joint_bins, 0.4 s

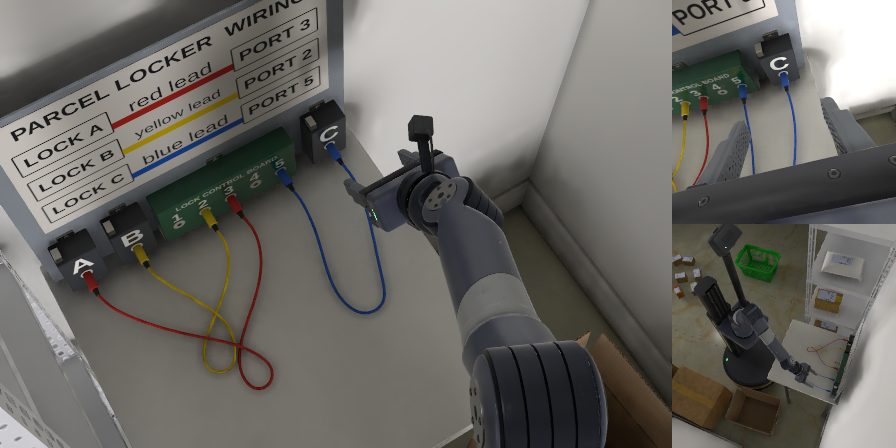R joints 13 40 83 53 23 111, 679 -70 1021, 69 16 -70, 22 -97 0, 70. Torso joints 535. Camera 114 162 2192, 40 -12 -91, -31 -95 -1

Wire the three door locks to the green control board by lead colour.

129 124 131 127 129 129 163 128
